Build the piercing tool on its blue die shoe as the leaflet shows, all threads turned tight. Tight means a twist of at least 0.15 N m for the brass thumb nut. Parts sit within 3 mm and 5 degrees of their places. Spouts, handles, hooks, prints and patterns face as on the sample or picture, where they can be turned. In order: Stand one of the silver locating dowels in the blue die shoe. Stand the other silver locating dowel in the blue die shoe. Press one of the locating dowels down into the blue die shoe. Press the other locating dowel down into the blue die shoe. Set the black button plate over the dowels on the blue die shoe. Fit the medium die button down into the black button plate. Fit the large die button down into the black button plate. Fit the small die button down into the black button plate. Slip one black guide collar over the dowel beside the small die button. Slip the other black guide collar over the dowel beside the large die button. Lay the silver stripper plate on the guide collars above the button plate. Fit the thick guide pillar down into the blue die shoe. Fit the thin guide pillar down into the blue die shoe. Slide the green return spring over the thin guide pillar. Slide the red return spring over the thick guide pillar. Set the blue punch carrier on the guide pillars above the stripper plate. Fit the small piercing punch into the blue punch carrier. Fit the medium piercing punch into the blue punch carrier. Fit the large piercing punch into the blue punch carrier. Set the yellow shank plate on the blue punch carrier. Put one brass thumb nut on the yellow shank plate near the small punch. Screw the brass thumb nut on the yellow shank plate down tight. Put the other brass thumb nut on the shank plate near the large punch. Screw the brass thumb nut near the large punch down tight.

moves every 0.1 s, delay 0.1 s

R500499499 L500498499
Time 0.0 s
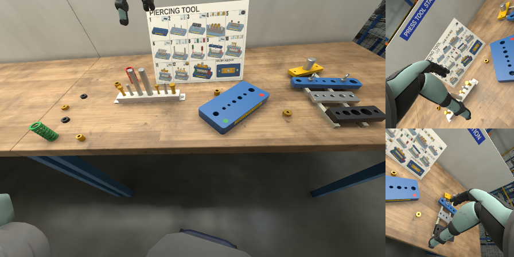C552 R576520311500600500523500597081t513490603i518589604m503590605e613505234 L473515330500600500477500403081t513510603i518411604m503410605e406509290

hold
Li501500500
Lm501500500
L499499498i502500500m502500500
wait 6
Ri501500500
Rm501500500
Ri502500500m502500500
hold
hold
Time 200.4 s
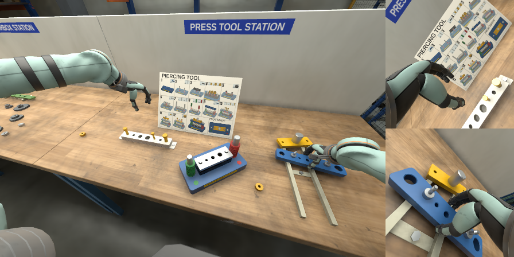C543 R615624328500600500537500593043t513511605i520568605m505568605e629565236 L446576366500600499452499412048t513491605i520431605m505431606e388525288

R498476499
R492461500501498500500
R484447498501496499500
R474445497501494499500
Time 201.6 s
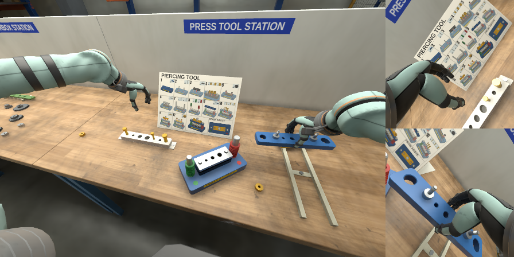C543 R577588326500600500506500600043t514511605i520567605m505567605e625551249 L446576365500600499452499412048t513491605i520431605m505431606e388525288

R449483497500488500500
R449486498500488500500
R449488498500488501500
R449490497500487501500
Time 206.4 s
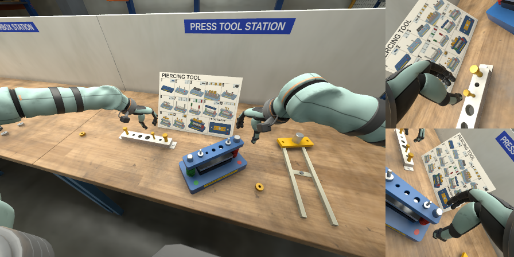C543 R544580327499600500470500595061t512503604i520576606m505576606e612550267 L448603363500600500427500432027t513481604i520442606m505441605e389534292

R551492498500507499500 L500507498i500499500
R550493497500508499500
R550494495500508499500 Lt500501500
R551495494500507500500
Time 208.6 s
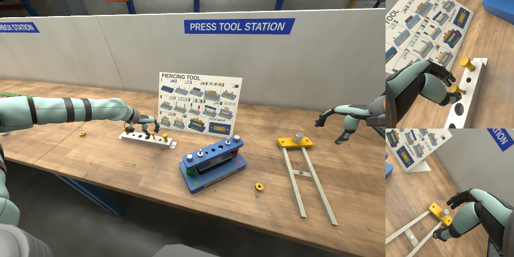C543 R601577322500600500498500600060t512503604i520576606m505576606e631544231 L448614363500600500427500432022t513478604i520443605m505444605e390539296

Lt500496500i500505500m500505500
Li500506500m500505500
Lt500496500i500506500m500505500
Lt500501500i500506500m500505500
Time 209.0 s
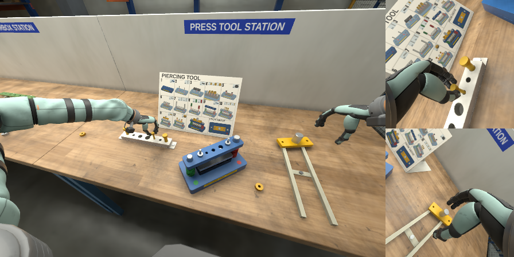C543 R601576322500600500498500600060t512503604i520576606m505576606e631544231 L448614363500600500427500432012t513474604i520450606m505450605e390539296

Lt500497499i500502499m500501499
Lt501491497i499503498m500502498
Lt501485496i499503498m500503498
L500497498t501487496m500504498
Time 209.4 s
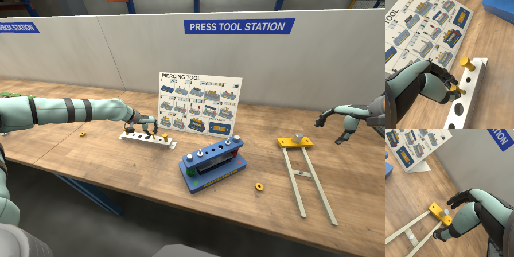C543 R601577322500600500498500600060t512503604i520576606m505576606e631544231 L448614363500600500427500432010t513475604i520452605m505452605e390539296

L500488498i499506498m500505498
L500478499m500506497
L502470498500501500500
L505465495500503500500
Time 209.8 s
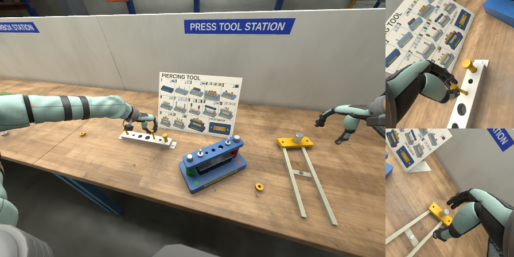C543 R601576322500600500498500600060t512503604i520576606m505576606e631544231 L448608363500600500427500432008t513472604i521451605m505451605e389536294

L513462490500508500500
L521462485500513500500
L527466481500515500500e506489502
L530471479500517500500
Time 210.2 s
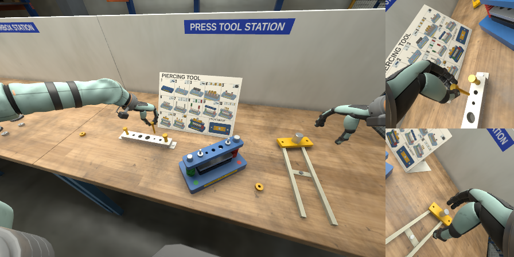C543 R601576322500600500498500600060t512503604i520576606m505576606e631544231 L456592358500600501418500443008t513472604i521451605m505452605e389531292

L531476478499518500500
R500498499 L531479479499517500500
L530483478500518500500
L530484478500518500500
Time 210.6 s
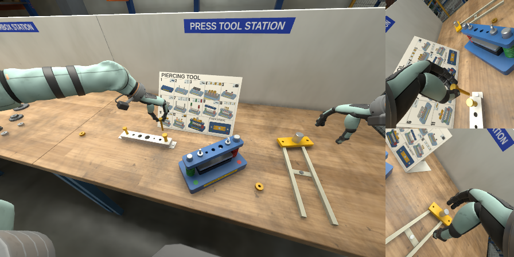C543 R601576321500600500498500600060t512503604i520576606m505576606e631544231 L467583350499600500407500464008t513472604i521451605m505452605e392529294

L531486478499518500500
L530488479499517500500e518496514
L530490479500517499500e518496513
L530491478500518499500
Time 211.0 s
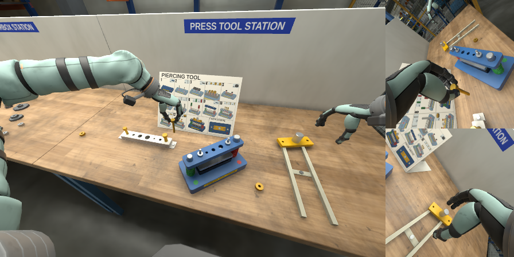C543 R601576322500600500498500600060t512503604i520576606m505576606e631544231 L481577341499600500400499491008t513472604i521451605m505452605e398528300

L530493478500518500500
L530495479500517500500
L530498479499517500500
L529501479500517500500
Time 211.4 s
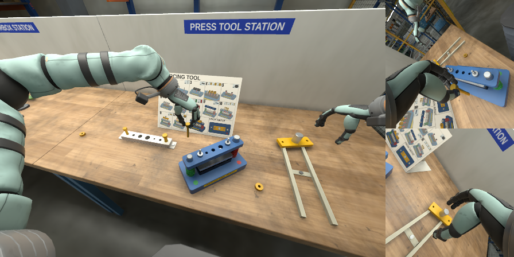C543 R601576322500600500498500600060t512503604i520576606m505576606e631544231 L495575332499600501402499518008t513472604i521451605m505452605e408527306

L527506480500516500500e528504514
Re500504502 L524512482500514500500e525506512
L515514488500509499500
L507514494500505499500
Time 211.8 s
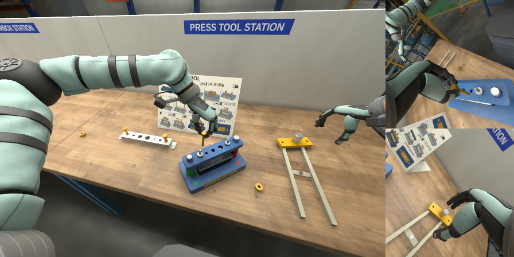C543 R601577322500600500498500600060t512503604i520576606m505576606e631544231 L507578323499600501409498542008t513472604i521451605m505452605e419529312

L501507497
hold
L498499499
Lt502489497i498507498
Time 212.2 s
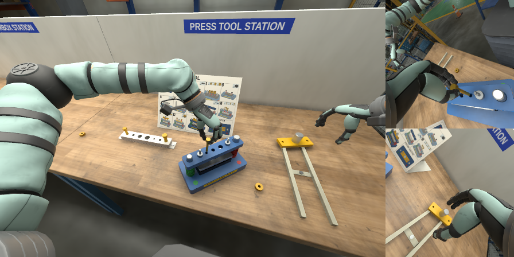C543 R601576321500600500498500600060t512503604i520576606m505576606e631544231 L510582322499600501411499546008t513472604i521451605m505452605e421532313

hold
hold
hold
L498498500
